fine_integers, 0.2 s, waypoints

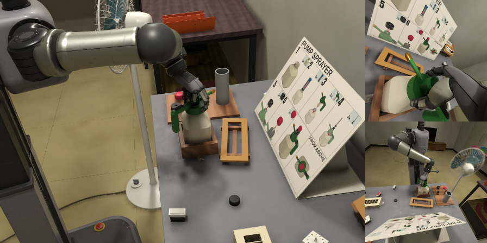R 463 -113 155, -2 2 -100, 53 -85 -2, 57, tips 12 5 105, 21 74 105, 5 75 105, -9 36 47. Base. Camera 131 -1023 796, 24 77 -59, 93 -35 -8
46259,-11287,15491,-30012,-8526,230,5676,1237,509,10474,2053,7413,10549,528,7478,10513,-914,3606,4705,0,0,0

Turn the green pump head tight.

45991,-11907,16221,-29071,-8266,581,5961,1137,309,10474,2053,7613,10549,528,7678,10513,-859,3557,4730,4,1,0
